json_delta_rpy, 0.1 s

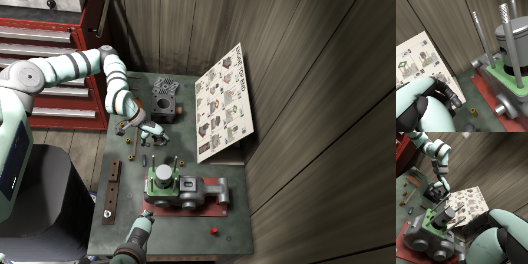R 475 -184 1081, 8 20 -98, 37 91 21, 49, tips 12 -3 105, 13 82 105, 6 37 62. L 486 124 936, 7 -31 -95, -100 -6 -5, 18, tips 14 -18 90, 14 -60 91, 5 -37 62. Base. Camera 512 -331 1797, 12 51 -85, 99 -2 13

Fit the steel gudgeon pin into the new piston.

{"left": {"position": {"x": -10.0, "y": 6.8, "z": -21.8}, "rotation": {"roll": -1.9, "pitch": -0.3, "yaw": 0.2}, "grip": 0.17, "thumb": {"thumb_x": -0.1, "thumb_y": -3.0, "thumb_z": -0.8}, "index": {"index_x": 1.0, "index_y": 4.0, "index_z": -2.1}, "middle": {"middle_x": 0.2, "middle_y": 0.0, "middle_z": -1.6}}}
